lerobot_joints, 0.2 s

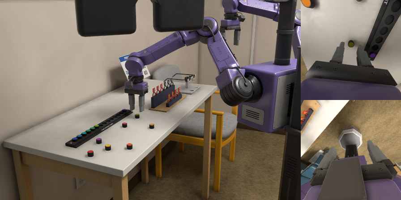R joints 149 24 70 84 95 130 -170, 416 -80 1094, 0 0 -100, 0 -100 0, 94. L joints 142 -9 -48 101 58 -74 -97, 444 470 847, 0 -1 -100, 86 50 0, 38. Torso joints 558. Base. Camera -726 1169 1309, 80 -53 -30, -56 -83 -2
{"right_j1.pos": 148.5, "right_j2.pos": 23.6, "right_j3.pos": 70.0, "right_j4.pos": 83.6, "right_j5.pos": 94.6, "right_j6.pos": 129.7, "right_j7.pos": -170.4, "right_grip.pos": 100, "left_j1.pos": 142.2, "left_j2.pos": -9.2, "left_j3.pos": -47.7, "left_j4.pos": 101.0, "left_j5.pos": 58.1, "left_j6.pos": -73.8, "left_j7.pos": -96.6, "left_grip.pos": 40, "t1.pos": 557.7, "forward.pos": 0.0, "left.pos": 0.0, "turn_left.pos": 0.0}

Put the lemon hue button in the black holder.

{"right_j1.pos": 148.5, "right_j2.pos": 23.5, "right_j3.pos": 70.0, "right_j4.pos": 83.5, "right_j5.pos": 94.6, "right_j6.pos": 129.7, "right_j7.pos": -170.4, "right_grip.pos": 100, "left_j1.pos": 140.7, "left_j2.pos": -8.2, "left_j3.pos": -47.1, "left_j4.pos": 101.3, "left_j5.pos": 58.2, "left_j6.pos": -71.5, "left_j7.pos": -98.1, "left_grip.pos": 34, "t1.pos": 557.7, "forward.pos": 0.0, "left.pos": 0.0, "turn_left.pos": 0.0}
